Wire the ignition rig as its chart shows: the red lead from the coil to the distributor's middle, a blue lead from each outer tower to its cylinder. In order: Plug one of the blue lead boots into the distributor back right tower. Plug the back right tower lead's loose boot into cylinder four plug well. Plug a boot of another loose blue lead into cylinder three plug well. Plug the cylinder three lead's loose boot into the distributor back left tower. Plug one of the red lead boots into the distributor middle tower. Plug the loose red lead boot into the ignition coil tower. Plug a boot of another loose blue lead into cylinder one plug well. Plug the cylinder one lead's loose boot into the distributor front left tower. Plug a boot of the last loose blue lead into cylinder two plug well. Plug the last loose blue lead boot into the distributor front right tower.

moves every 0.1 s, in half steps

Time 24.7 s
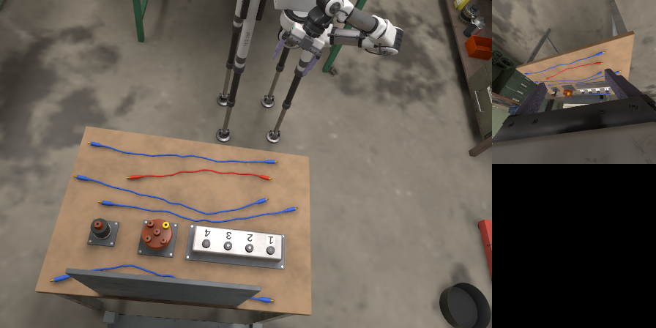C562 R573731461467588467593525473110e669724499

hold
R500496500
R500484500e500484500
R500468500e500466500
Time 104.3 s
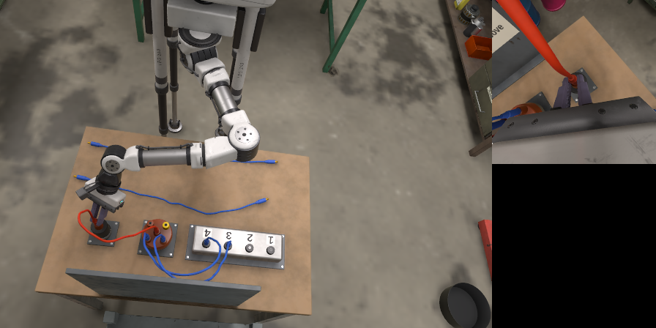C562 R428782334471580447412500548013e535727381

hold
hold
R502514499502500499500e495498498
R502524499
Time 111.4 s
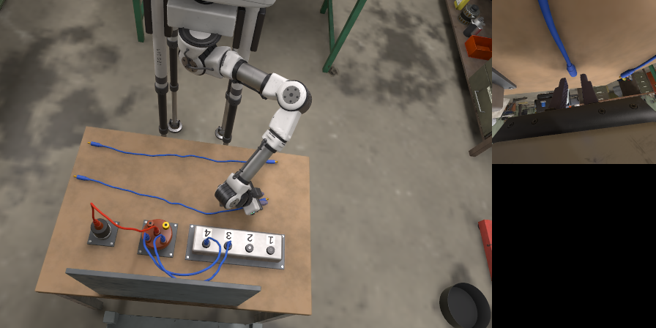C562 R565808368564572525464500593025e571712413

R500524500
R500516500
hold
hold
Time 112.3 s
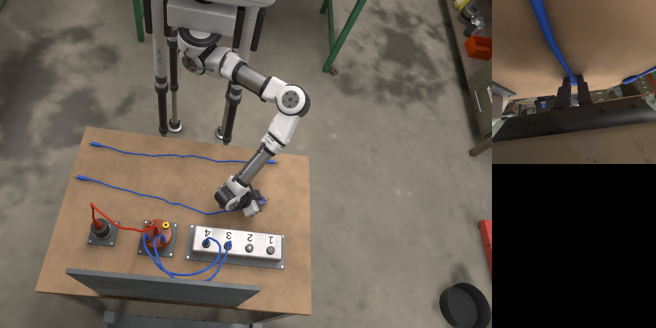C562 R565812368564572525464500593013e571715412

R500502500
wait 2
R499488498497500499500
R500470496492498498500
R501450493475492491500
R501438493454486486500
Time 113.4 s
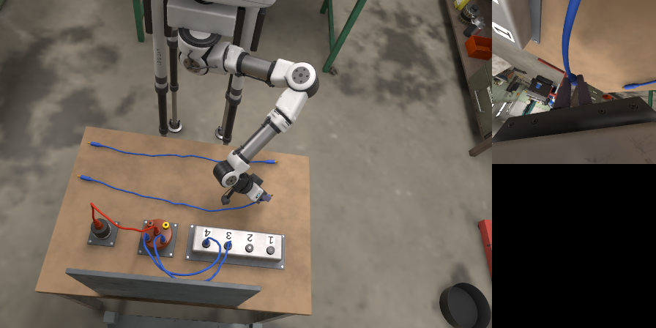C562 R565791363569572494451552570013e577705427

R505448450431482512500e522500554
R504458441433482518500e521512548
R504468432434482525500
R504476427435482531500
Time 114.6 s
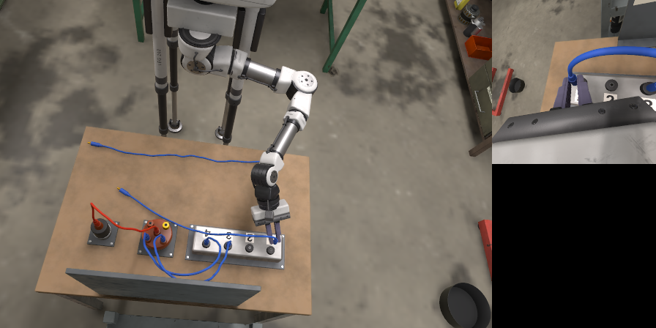C562 R567781321525569432404510475013e587739446

R501536493493496520500
R499526498
R497516499
hold
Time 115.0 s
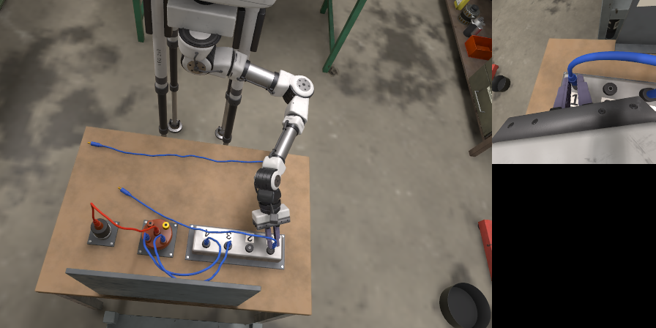C562 R567787320520569430404500473013e586746447

hold
hold
R500506500
R499512498
R499514498
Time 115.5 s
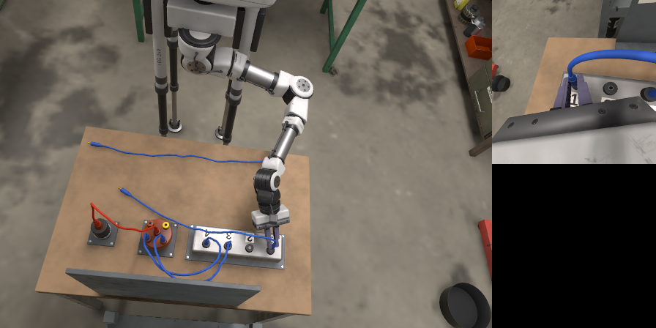C562 R567788320520569430404500473013e586747447

R502514499
R502514499
R500514500
hold
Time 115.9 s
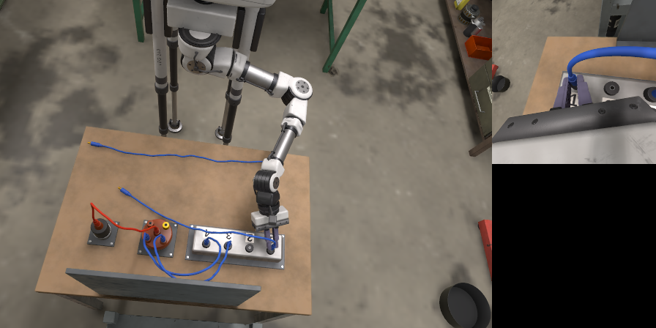C562 R567790320520568430404501473013e585748447

hold
R500524500504500503500
R501534502
R501540502506500503500
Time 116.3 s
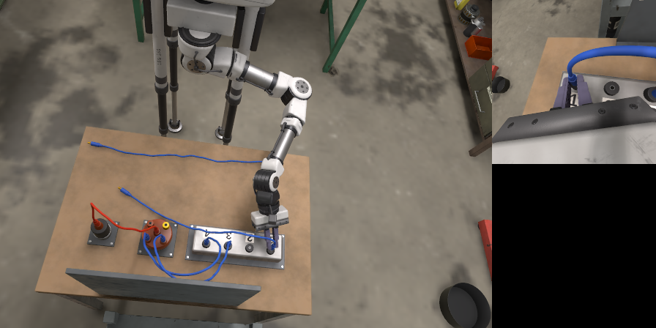C562 R567790320520567428404500473013e585750448

R501546502511500503500
R501550502
R501554502e498498488
R501556502e497498486
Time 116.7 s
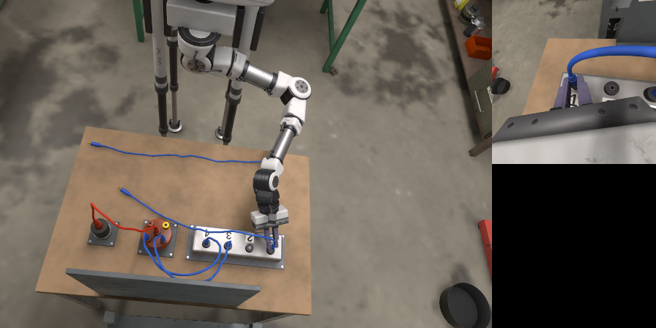C562 R567790320520566427404500473013e585750448

Re496506488
hold
hold
R500536500514500504500
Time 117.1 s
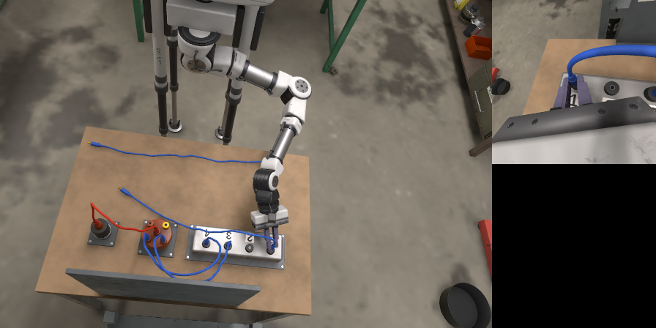C562 R567790320520565427404500473013e585750448

R500518500511500503500
R500508500
R500502500
R501500502
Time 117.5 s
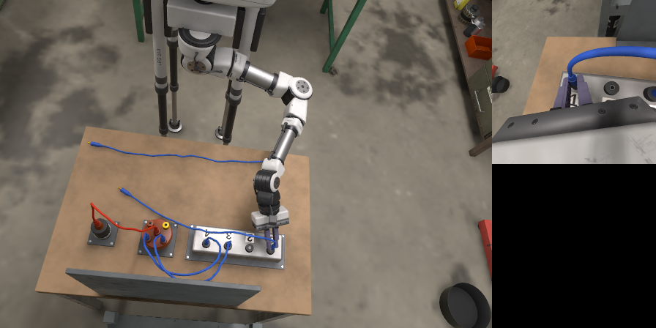C562 R567790320520568430404500473013e586748447

hold
R500500500
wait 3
R500500500500500500513
hold
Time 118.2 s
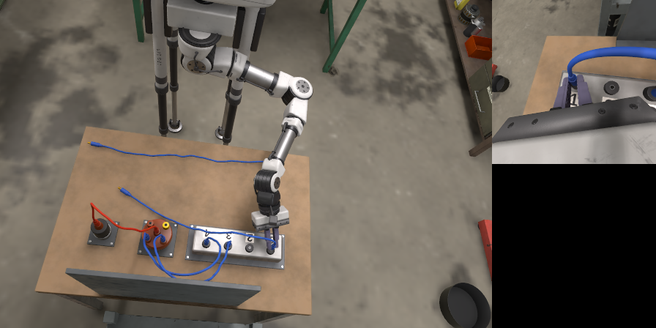C562 R567790320520569430404500473013e586748447

hold
hold
hold
hold
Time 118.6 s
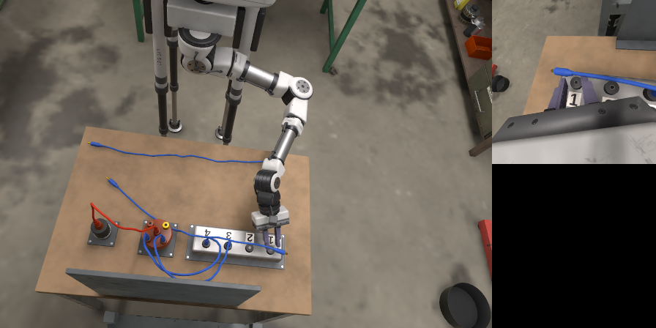C562 R567790320520569430404500473026e586748447

hold
hold
hold
hold
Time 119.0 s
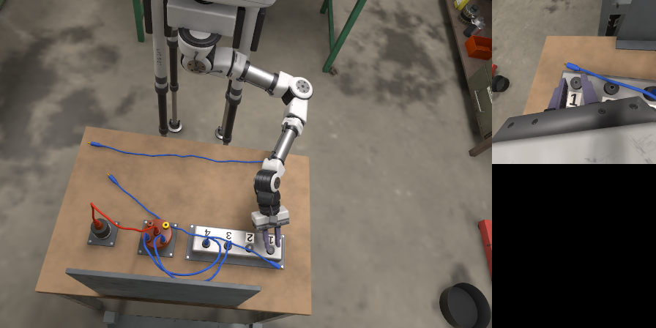C562 R567790320520569430404500473026e586748447

R500488496
R501478490
R501476490e501482490
R501480493e502486495
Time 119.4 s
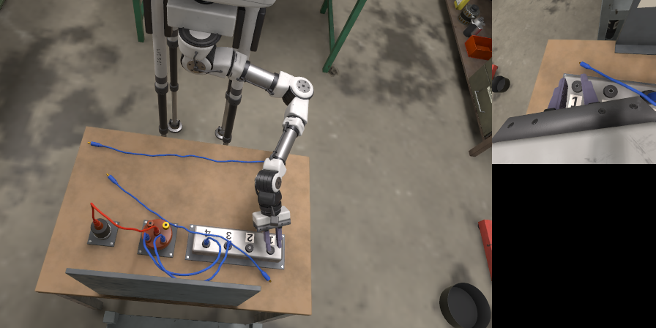C562 R567786318520569430404500473026e586745446

Re501492497
hold
R500500500
R500500500500500500474
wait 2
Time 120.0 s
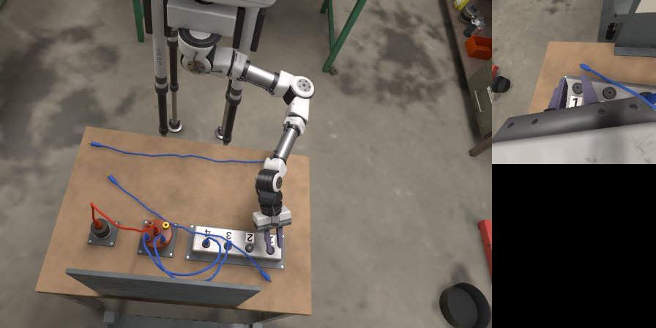C562 R568785318520569430404500473026e586744445

hold
hold
hold
hold
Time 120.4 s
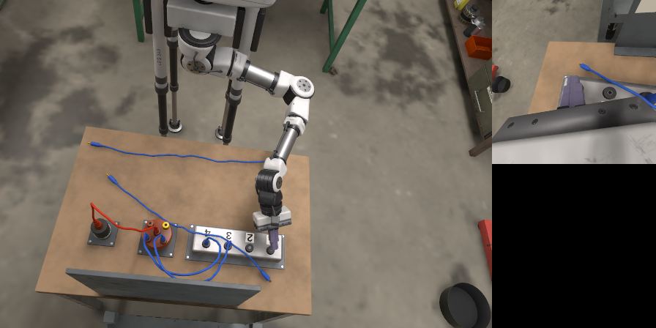C562 R568785318519569430404500473000e586744445

hold
R500504500
R500510500
R500514500
R500514500
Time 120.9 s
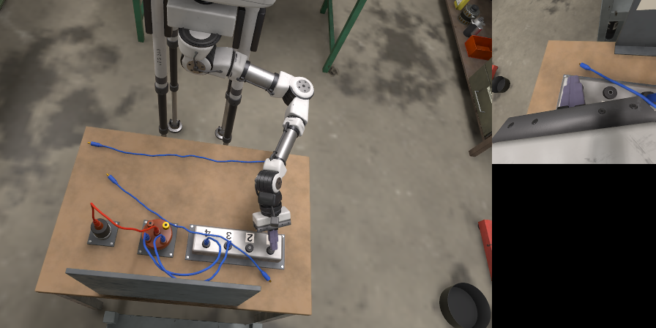C562 R567787318519569430404500473000e586745445

R500512500
R500510500
R500508500
R500506500
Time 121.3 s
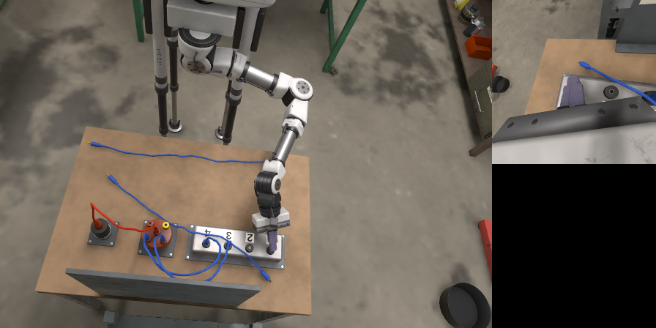C562 R567789318519569430404500473000e585747445

R500504500
hold
hold
hold
R500502500
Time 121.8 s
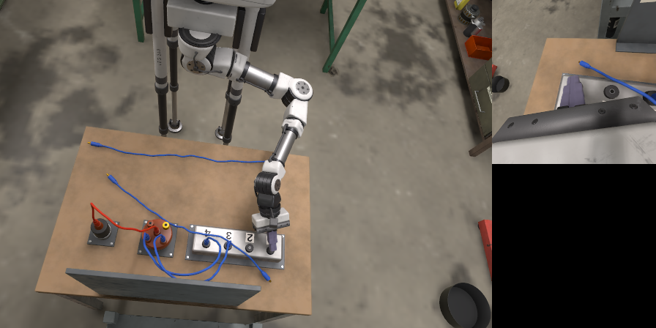C562 R567789318519569430404500473000e585747445

R500506500
R500508500
R500506500
hold
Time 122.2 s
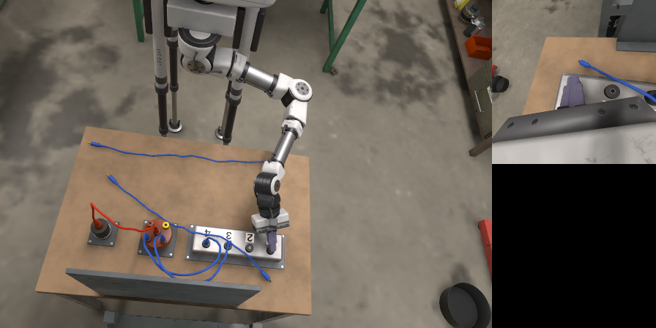C562 R567791318520569430404500473000e585748445

hold
hold
R500504500
R500506500
R500508500
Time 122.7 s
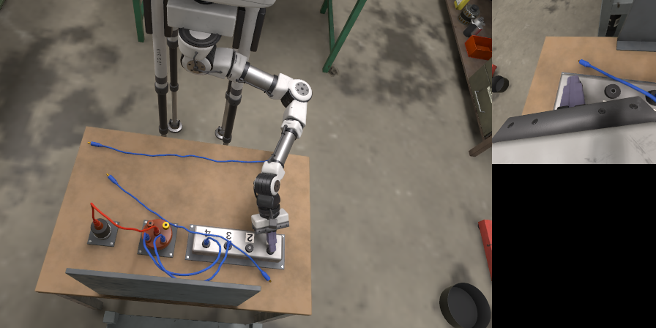C562 R567791318520569430404500473000e585749445

R500506500
R500504500
hold
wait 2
R500502500
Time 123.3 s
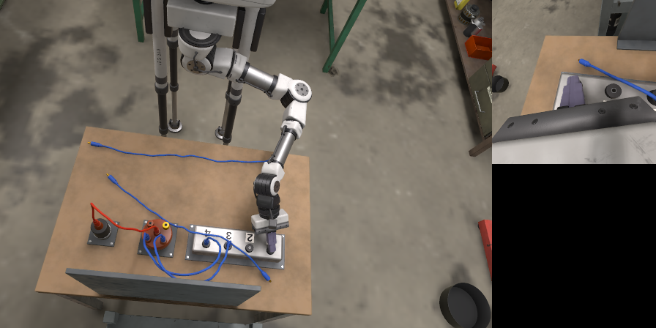C562 R567792318520569430404500473000e585749445

R500506500
R500508500
R500506500
R500504500
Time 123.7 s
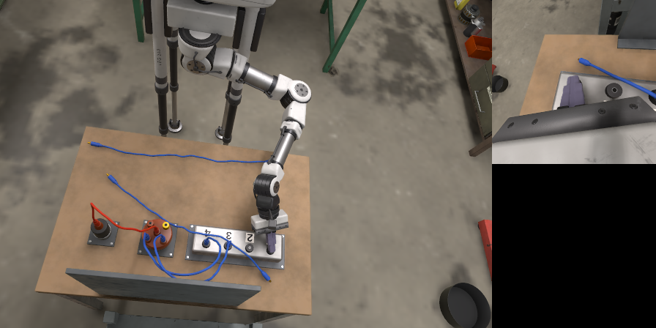C562 R567793318519569430404500473000e585750445

hold
hold
hold
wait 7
R499492510500500500522
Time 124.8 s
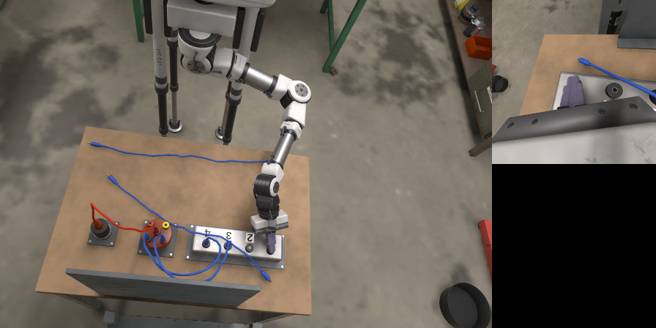C562 R567794318519569430404500473000e585750445

R494482519501500497500
R495472528505508488500
R492468532513518477523
R494472531519530464500e511420503
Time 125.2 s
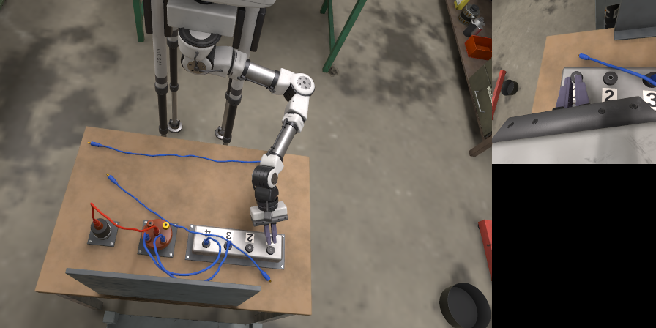C562 R566788324522571433402514483015e586744448

R495476525526538456500e506408490
R496480518530542454500
R495486512530542454500
R497496495531544456500
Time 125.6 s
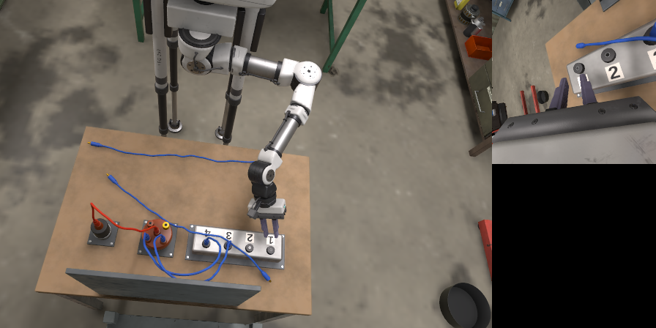C562 R565784327527575439411543514023e587726445

R498508480533546460500
R499514473534546461500e477442444
R499512473532546462500
R499510473533548464500
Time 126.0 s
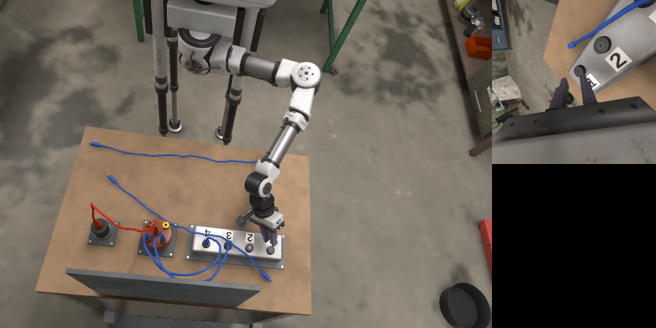C562 R565787322531580449443559558023e582714434

R499512473534550466503
R498512471535550468500
R498512471536552469500
R497512470535554472500e470486448
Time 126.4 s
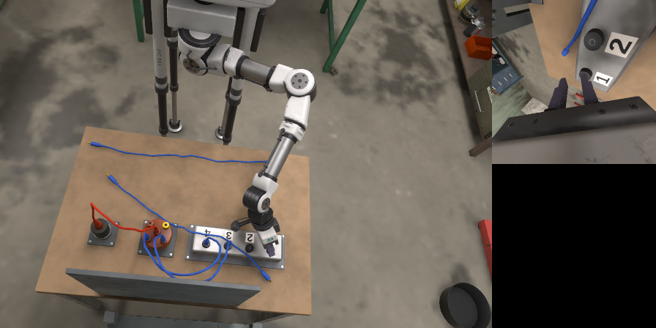C562 R564790316533585458485548586026e576709422

R497512470536554474500
R497512470535554476500
R497514470535554476500
R498516471534556479500
